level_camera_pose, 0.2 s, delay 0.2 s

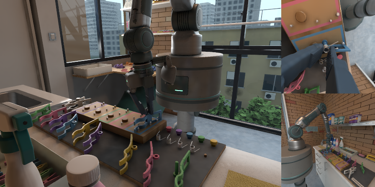R 22 255 638, 11 99 4, 94 -12 33, 13. Base. Camera 347, -1 28 96, 100 3 0
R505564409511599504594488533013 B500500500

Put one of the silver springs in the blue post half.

R505564409511599504594488533028
